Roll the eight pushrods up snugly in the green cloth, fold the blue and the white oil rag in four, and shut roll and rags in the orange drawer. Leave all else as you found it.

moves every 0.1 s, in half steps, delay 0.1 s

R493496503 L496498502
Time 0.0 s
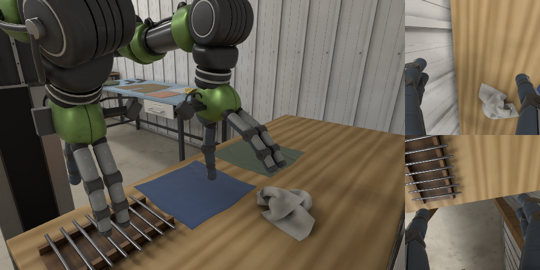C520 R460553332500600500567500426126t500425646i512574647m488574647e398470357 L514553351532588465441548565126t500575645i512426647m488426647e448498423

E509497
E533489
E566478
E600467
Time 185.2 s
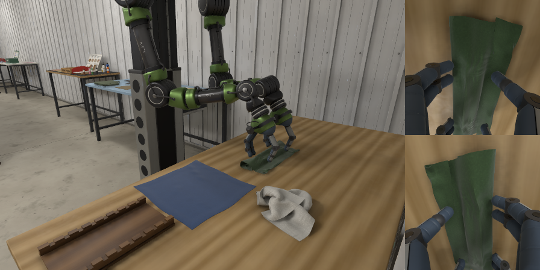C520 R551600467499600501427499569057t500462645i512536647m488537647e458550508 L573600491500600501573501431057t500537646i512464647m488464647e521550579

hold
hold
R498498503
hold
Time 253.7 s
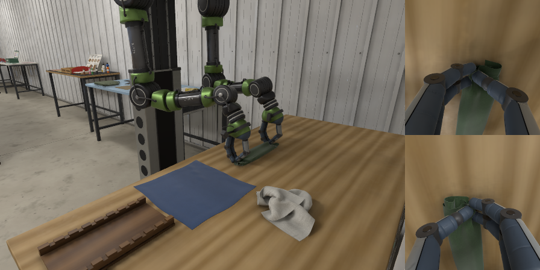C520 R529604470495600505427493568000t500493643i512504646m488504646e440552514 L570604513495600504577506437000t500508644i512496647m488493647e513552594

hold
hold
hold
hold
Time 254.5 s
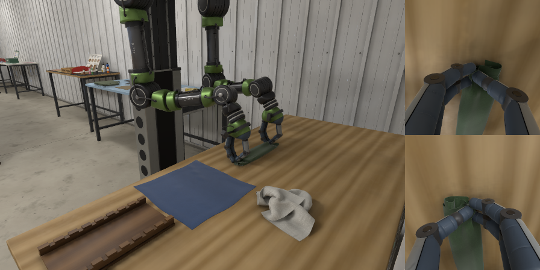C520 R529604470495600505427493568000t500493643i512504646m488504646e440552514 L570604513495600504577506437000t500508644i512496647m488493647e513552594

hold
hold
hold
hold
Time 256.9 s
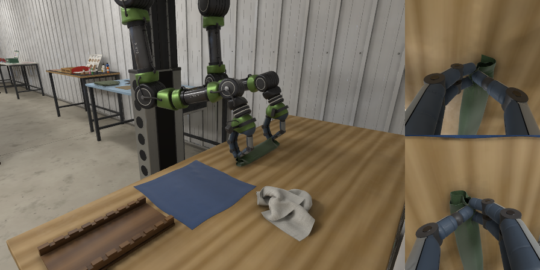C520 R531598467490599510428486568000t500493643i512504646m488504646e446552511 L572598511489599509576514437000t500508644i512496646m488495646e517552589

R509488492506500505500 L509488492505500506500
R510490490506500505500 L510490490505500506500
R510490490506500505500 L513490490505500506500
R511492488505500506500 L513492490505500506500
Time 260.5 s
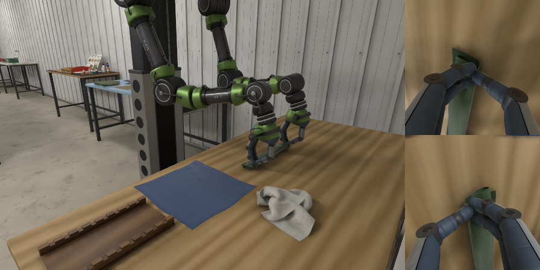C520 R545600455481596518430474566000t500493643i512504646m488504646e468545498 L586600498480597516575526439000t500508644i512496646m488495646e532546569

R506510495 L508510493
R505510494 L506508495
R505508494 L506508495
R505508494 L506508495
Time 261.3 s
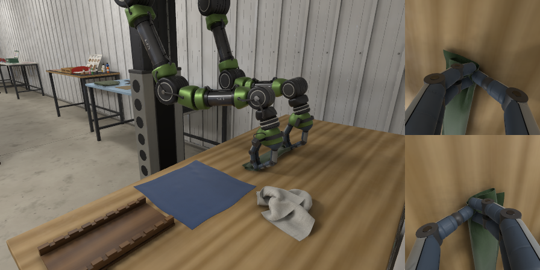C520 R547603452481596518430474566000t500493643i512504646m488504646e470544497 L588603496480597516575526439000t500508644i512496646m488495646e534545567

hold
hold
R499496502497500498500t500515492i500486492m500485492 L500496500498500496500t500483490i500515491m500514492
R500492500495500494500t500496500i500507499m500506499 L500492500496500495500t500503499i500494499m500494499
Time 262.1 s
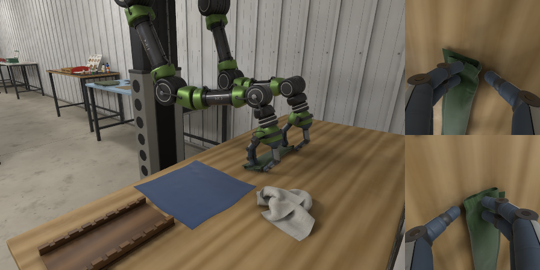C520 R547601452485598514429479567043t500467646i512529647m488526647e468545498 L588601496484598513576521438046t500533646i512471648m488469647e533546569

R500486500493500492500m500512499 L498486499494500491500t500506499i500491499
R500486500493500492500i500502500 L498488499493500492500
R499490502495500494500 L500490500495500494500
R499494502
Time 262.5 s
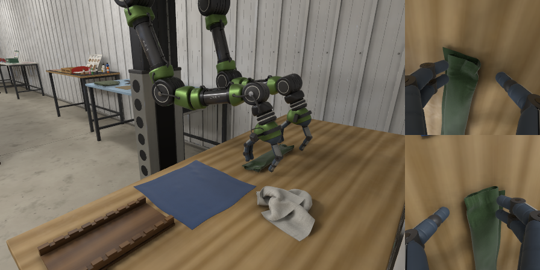C520 R548599452489599511428484568069t500456645i512543646m488542646e466546499 L589599495488599510577516438070t500544645i512457647m488457646e531547571

hold
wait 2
R497496500498500499500 L499496502498500499500
R496492502497500498500 L496492502
R496484505495500496500 L495486504496500495500
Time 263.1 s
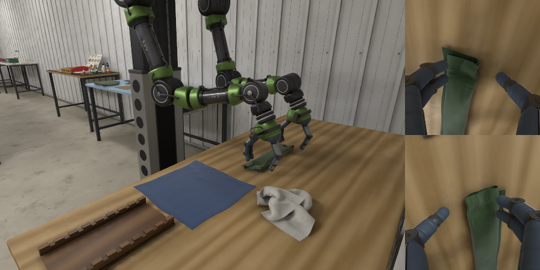C520 R548599452490599510428486568069t500456645i512543647m488542646e465547500 L589599495489599509577514437070t500544645i512457647m488457646e530547571

R498478509495500494500 L490480500495500494500
R506476519492500491500 L480478493490502490500
R515480534490500487500 L468480483490506487500
R525488551488500486500 L450486473488508486500
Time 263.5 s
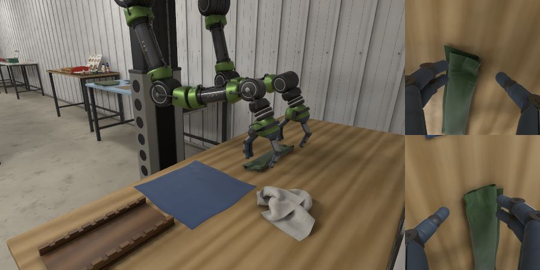C520 R548596453493600507428490568069t500456645i512543647m488542646e463547502 L588596495492600506577510437070t500544645i512457647m488457646e528548573

R532494564486500485500 L439494465488510486500
R530498560488500489500 L441498466488508489500
R523502550492500491500 L453500473492508491500
R514500531 L470500483
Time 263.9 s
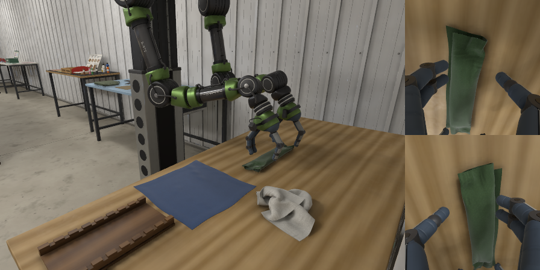C520 R553595461500600500427500569069t500456645i512543647m488542646e460549506 L580595490500600500574500433070t500544645i512457647m488457646e524549576

hold
hold
hold
hold
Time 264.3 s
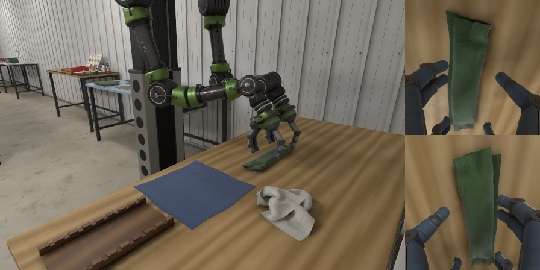C520 R555595465502600498427503569069t500456645i512543647m488542646e460549507 L576595488502600498573497431070t500544645i512457647m488457646e522550577

R500502500502500497500t500496500i500504500m500504500 L500502500496500502500t500504500i500496500m500496500
R501506498505500494500t500488500i500512500m500513500 L504506498494500505500t500513500i500488500m500488500
R502512494510500490500t500485500i500515500m500515500 L509512494488500509500t500515500i500485500m500486500
R505516494514498488500 L514516491486500512500
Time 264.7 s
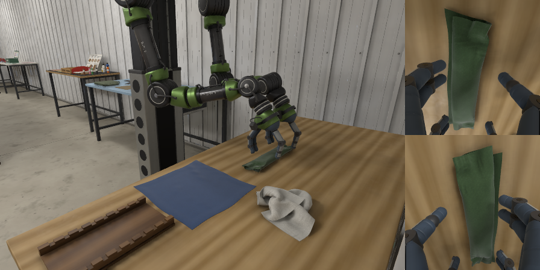C520 R555596465504600499427503569082t500450646i512549647m488549647e459549507 L576596487501600496573497431083t500551645i512451647m488450647e522550577

R504518491514498488500 L513518490486500512500m500494500
R505518494511500488500 L510518493489500512500t500502500
R502518497 L506516495492500507500
R501516498504500495500 L502516497
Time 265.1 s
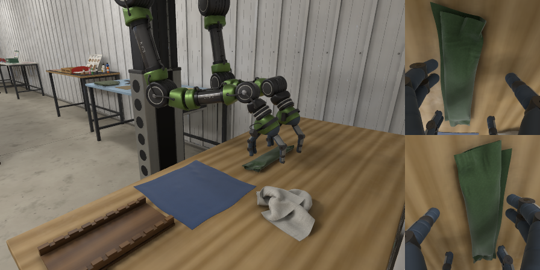C520 R556599464510599507427503568099t500441645i512558647m488558647e458549506 L578599485494599489573497432100t500559645i512442647m488442647e524550577

R501514498 L501514498
R502512497 L501512498
R502510497 L504510498
R504510495 L505510496
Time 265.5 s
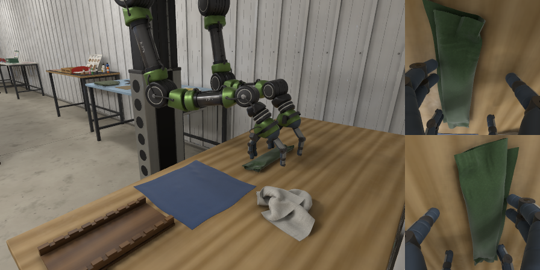C520 R557601463512599508427503568100t500441645i512558647m488558647e458549506 L579601485493599488573497432100t500559645i512442647m488442647e524550577

R504508495 L505508496
R505506496 L504506495
R504506498 L502506497i500501500
R501506498 L501506498
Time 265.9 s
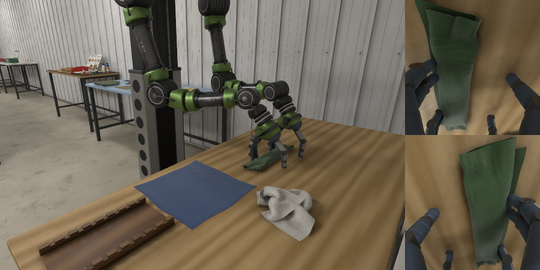C520 R558603462512599508427503568100t500441645i512558647m488558647e459549506 L580603484493599488573497432101t500559645i512441647m488442647e525549576

hold
R500504500 L500504500
Li500502500
hold
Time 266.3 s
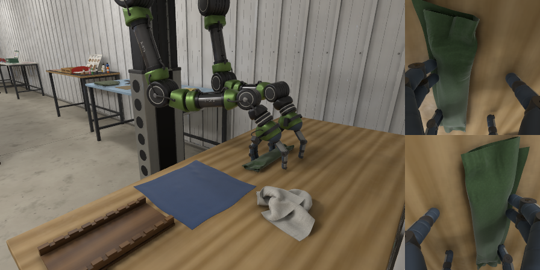C520 R558603462511599508427503568100t500441645i512559646m488558647e460549505 L580603484493599488573497432101t500559645i512441646m488442647e525549576

Ri500498500
Li500503501m500501500
Ri500497501 Li500504501
hold
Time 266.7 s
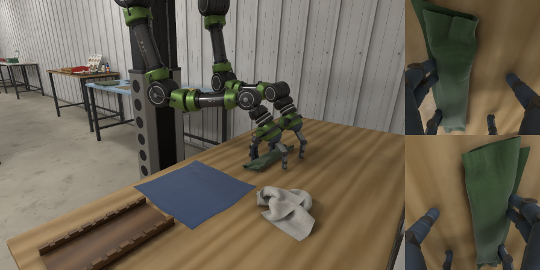C520 R558603462511599508427503568101t500441645i512560646m488558647e460549505 L580603484493599488573497432102t500559645i512440646m488441647e525549576

hold
Ri500496501 Li500505501
Rm500491501
Rm500489501
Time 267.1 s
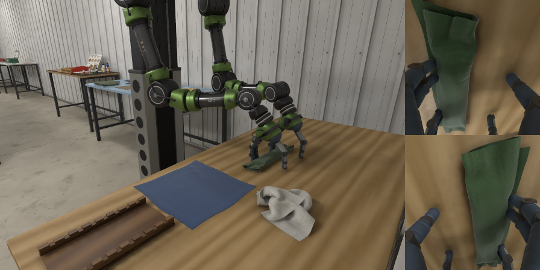C520 R558603462511599508427503568100t500441645i512559646m488558647e460549505 L580603484493599488573497432101t500559645i512440646m488442647e525549576

Rm500489501 Li500505501m500501500
R497502500m500491500
Rm500493500 Li500506502
Rm500494499
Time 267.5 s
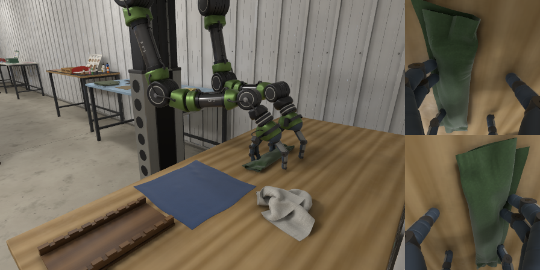C520 R558603462511599508427502568095t500441645i512559646m488548647e460549505 L580603484493599488573497432101t500559645i512441646m488442646e525549575

hold
hold
Li500506501
hold
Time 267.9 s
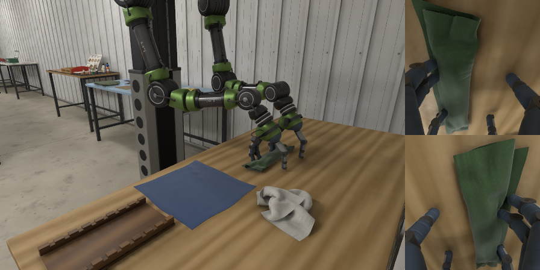C520 R558603462511599508427502568094t500441645i512559646m488545646e460549505 L580603484493599488573497432100t500559645i512441647m488442646e525549575

hold
Li500506501m500509501
Lm500511501
Lm500511501
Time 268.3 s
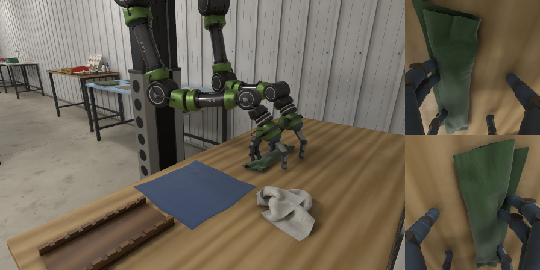C520 R558603462511599508427502568094t500441645i512558646m488545646e460549505 L580603484493599488573497432099t500559645i512442647m488445647e525549575

Lm500511500
Lm500511500
hold
Lm500508499
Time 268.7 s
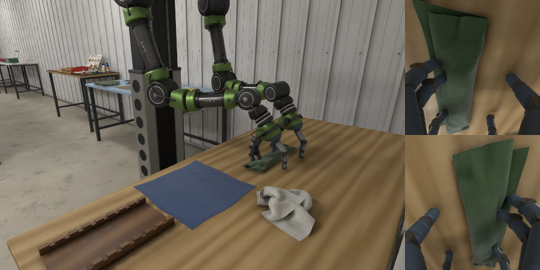C520 R558603462511599508427502569093t500441645i512559646m488544646e460549505 L580603484493599488573497432093t500559645i512442647m488455647e525549575

hold
hold
Lm500503500
hold
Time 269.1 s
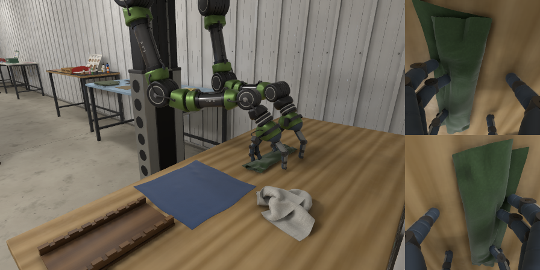C520 R558603462511599508427502569093t500441645i512559646m488544646e460549505 L580603484493599488573497432091t500559645i512443647m488460646e525549575

hold
hold
hold
Rm500491500
Rm500492501
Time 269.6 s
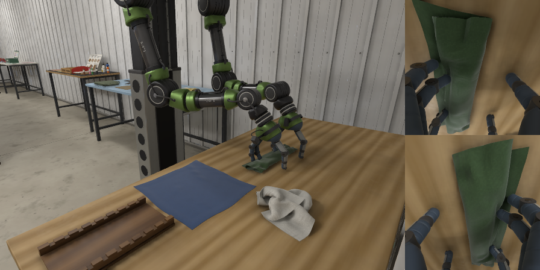C520 R558603462511599508427503569093t500441645i512559646m488544646e460549505 L580603484493599488573497432091t500559645i512443647m488460646e525549575

Rm500492501
Rm500492501
Rm500492500
Rm500492500
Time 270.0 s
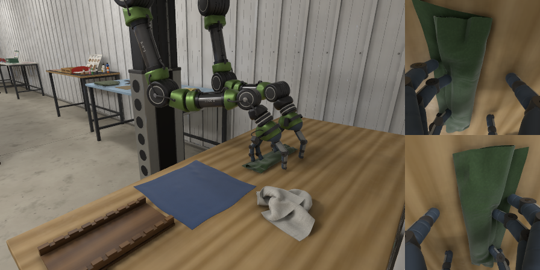C520 R558603462511599508427503568089t500441645i512558646m488536647e460549505 L580603484493599488573497432090t500559645i512443647m488461647e525549575

Rm500491500
Rm500492500
Rm500492499
Rm500491499
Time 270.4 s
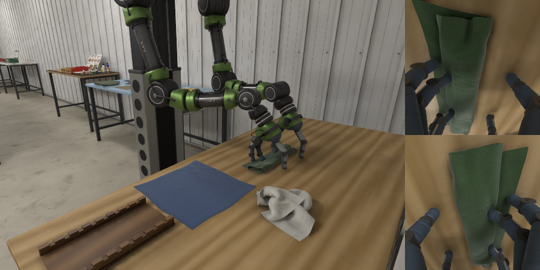C520 R558603462511599508427502568086t500441645i512558646m488529648e460549505 L580603484493599488573497432090t500559645i512443647m488462647e525549575

Rm500491499
hold
hold
hold
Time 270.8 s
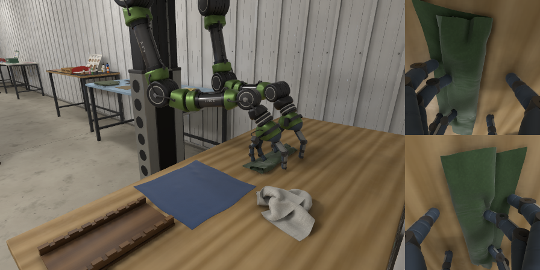C520 R558603462511599508427502568083t500441645i512558646m488524647e460549505 L580603484493599488573497432090t500559645i512443647m488462647e525549575

hold
hold
Lm500507501
hold
Lm500507500
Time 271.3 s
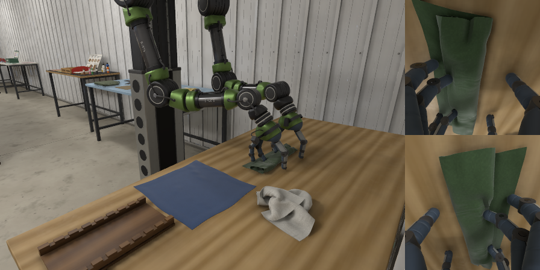C520 R558603462511599508427502568082t500441645i512558646m488523647e460549505 L580603484493599488573497432089t500559645i512443647m488464647e525549575

Lm500508500
Lm500509499
Lm500508500
Lm500508499
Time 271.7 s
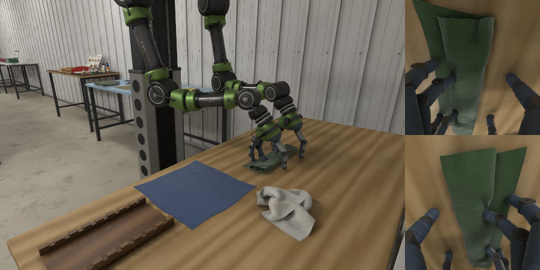C520 R558603462511599508427503568082t500441645i512558646m488522647e460549505 L580603484493599488573497432086t500559645i512443647m488470647e525549575

Lm500508499
Lm500508499
hold
hold
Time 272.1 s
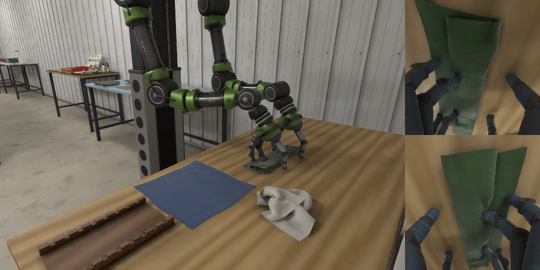C520 R558603462511599508427503568082t500441645i512558646m488521647e460549505 L580603484493599488573497432082t500559645i512443647m488476647e525549575

hold
Lm500503500
hold
hold
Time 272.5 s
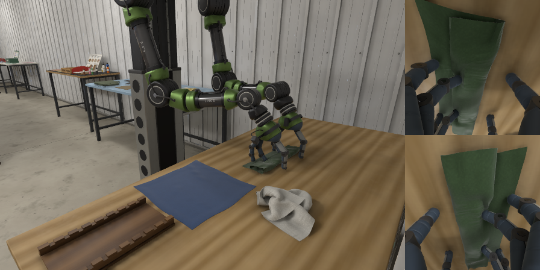C520 R558603462511599508427503568081t500441645i512558646m488521647e460549505 L580603484493599488573497432082t500559645i512444647m488477647e525549575

R499500502 L499502502
R499498502 L498500503
R498494503 L498494503
R496488502 L496490505
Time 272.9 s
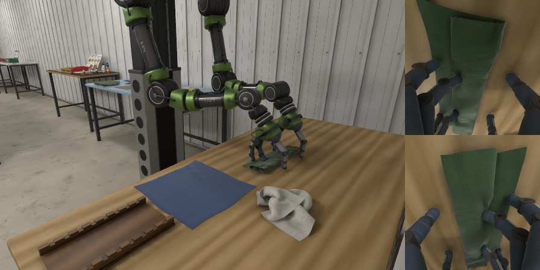C520 R558603462511599508427503568081t500441645i512557647m488521647e460549505 L580603484493599488573497432081t500559645i512445647m488478647e525549576

R495482504 L495484504
R494480505 L494480505
R495480506 L494480505
R495482506 L494480505
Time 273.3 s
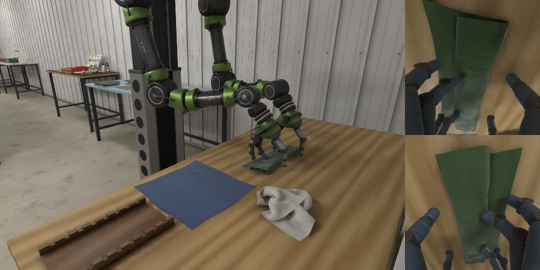C520 R557601462512599508427503568080t500441645i512556647m488520647e459549506 L580601484493599488573497432079t500559645i512447648m488480647e525549576

R495484504 L495484504
R496488502 L498488503
hold
L499496502
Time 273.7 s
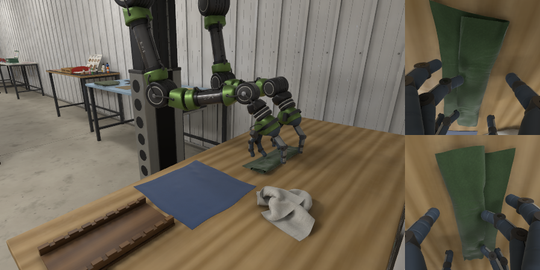C520 R557598463512599508427503568080t500441645i512556647m488520647e458549506 L579598485493599488573496432079t500559645i512447648m488480647e524550577

R499498502
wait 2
R498498499t500509500i500493500m500498500 L500498503t500491500i500505499m500502500
R498496496499500502500t500512500i500489500 L502496504501500498500t500487500i500508499
R496494492496500505500t500512500i500489500 L506494505504498498500t500488500i500509499
R494492488495500506500t500512500i500489500 L510492507508496496500t500488500i500511500
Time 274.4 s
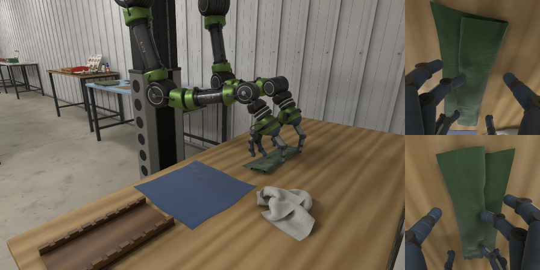C520 R557598463512599508427503568070t500447646i512551647m488519647e458549506 L579598485493599488573496432070t500553645i512451647m488481647e524550577

R494490485494500508500t500512500i500489500 L514490508508494496500t500488500i500512500
R493488482494500508500t500512500i500488500 L516488509509494494500t500488500i500512500
R494488481493500510500t500512500i500488500 L516488509509494494500t500488500i500512500
R493488480494500511500t500512500i500488500 L514488511511494496500t500488500i500512500
